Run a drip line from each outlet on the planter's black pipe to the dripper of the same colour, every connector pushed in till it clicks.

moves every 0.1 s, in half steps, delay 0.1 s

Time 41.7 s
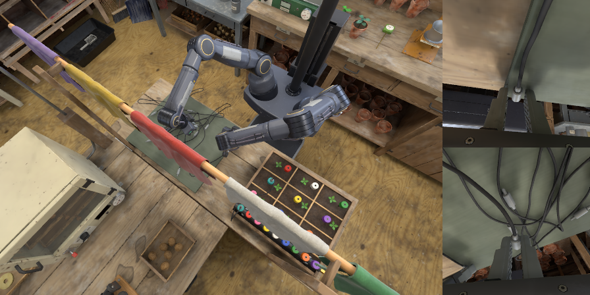C567 R451725372527591532442489580011e468651422 L506746374530576557412500547020e557661339

hold
hold
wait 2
R502488499498500501500 L504490499
R504472499493498505500 L505474496499500504500
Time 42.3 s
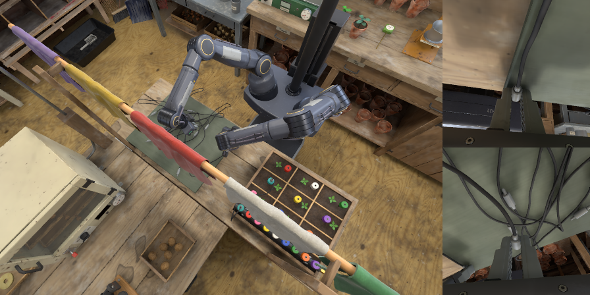C567 R451725372527591532442489580011e468651422 L506746373530577557412500547011e557661339

R506442492483496512500 L507442489495500510500
R507416485471492519500 L512414479491500518500
R508406474450484526500 L520392459480498526500
R511412466431478533500 L527384439470498534500
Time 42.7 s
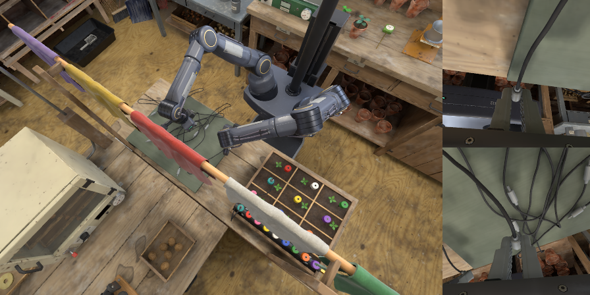C567 R451715370519596522440493580011e472644428 L507735371524580554412495547011e564653339

R512424462427474539500 L534390422455498539500
R511432460427474545500 L539398408443500543500
R513434457431472550500 L543406394436502546500
R515432459437474550500 L547412386432502547500
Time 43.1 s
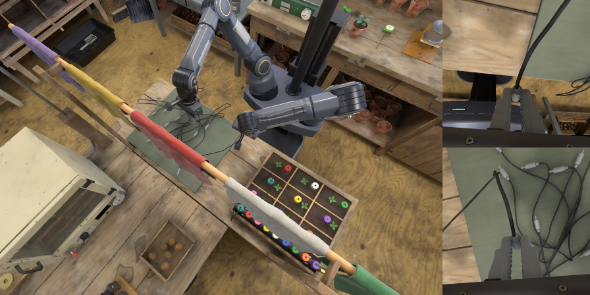C567 R453698363491596473425511566011e487629450 L513712355498596526414485549011e589632346

R518426460443474550500 L552416378429504546500
R519424464455478546500 L556420376430506542500
R515442476473486531500 L558430376435504533500
R509464484487494517500 L559436373440502528500
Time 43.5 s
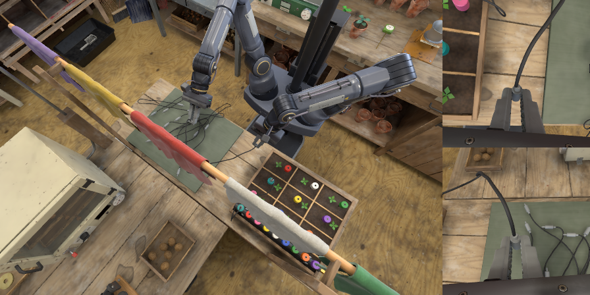C567 R456682354468568434411503546011e504622463 L525693327462589474422485561011e623621362

R504482494 L562444376446500521500
R502494499498500501500 L567450379453498517500
L563462391465492510500
L557472403477490506500
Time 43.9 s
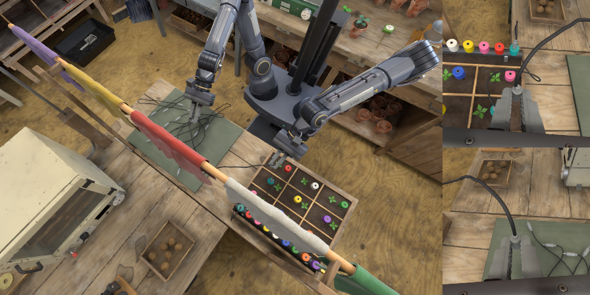C567 R457679352466564431410500544011e505622463 L536683303451570448424496565011e632621368

L539484435489490504500
L523492464494492502500
L509496488
hold
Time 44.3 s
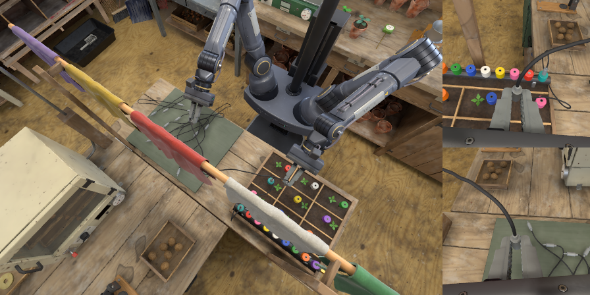C567 R457679352466564431410500544011e505622463 L544679288453562437420500560011e634621369

L503498501
hold
hold
hold
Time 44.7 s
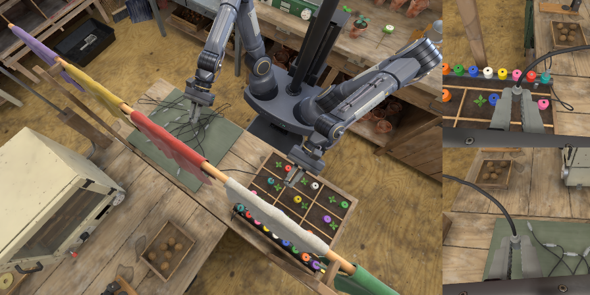C567 R457679352466564431410501544011e505622463 L545679288453562437420500560011e634621369

hold
R501498502 L499500503
R499498503
hold
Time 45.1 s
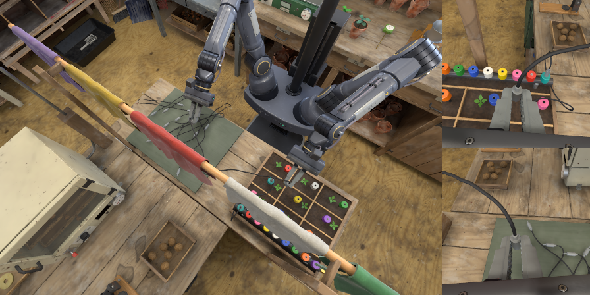C567 R457679352466564431410501544011e505622463 L545679288453562437420500560011e634621369

hold
hold
hold
L501498502 B500504500
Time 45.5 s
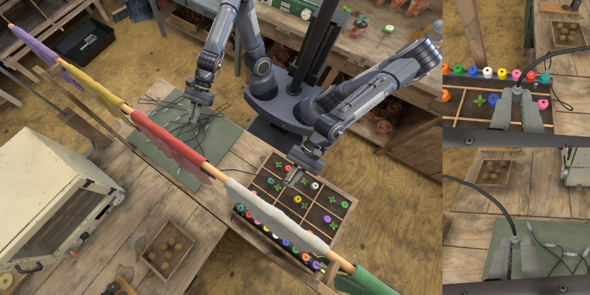C567 R457679352466564431410501544011e505622463 L545679288453562437420500560011e634621368

B499515500
R504498501 B498525500
R510496499501500502500 B498526500
B499516500
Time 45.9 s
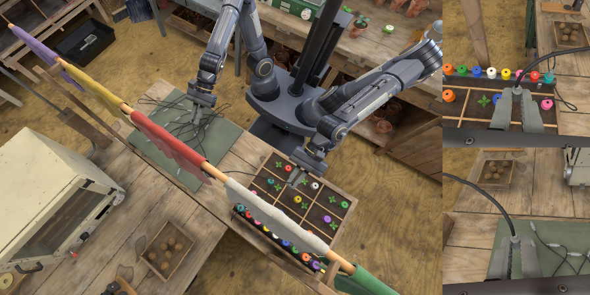C567 R463679349466564431410501544011e512622459 L550679284453562437420500560011e641621364

hold
hold
hold
hold
